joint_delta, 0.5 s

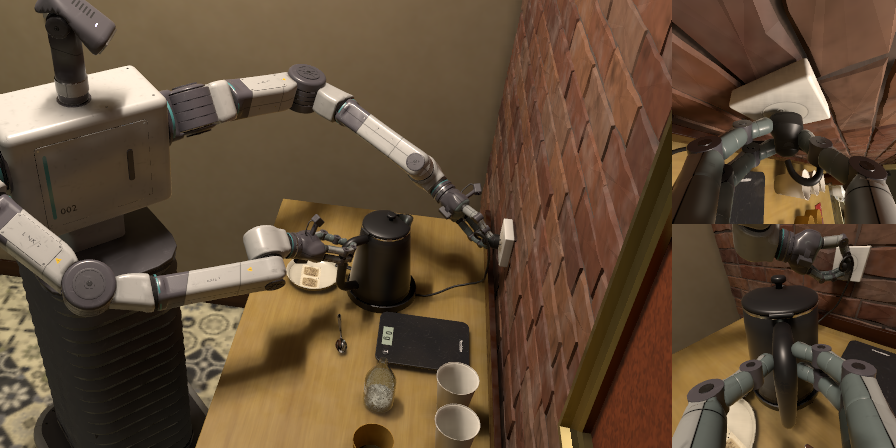R joints 58 -19 -83 57 -104 19 -117, 371 476 193, 10 93 -34, 99 -10 0, 16, tips 0 -17 145, 12 15 145, -12 17 146. L joints 126 102 -133 88 128 -9 109, 563 756 221, 95 6 -31, 31 -41 86, 18, tips 0 20 144, 12 -19 145, -12 -12 146. Torso joints 299. Camera 1429 -423 1286, -62 51 -60, 60 80 5

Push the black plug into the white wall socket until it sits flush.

R499496501492509502490485t500529485i500478490m500472486 L607480404448559480438485t500462476i500532485m500532482
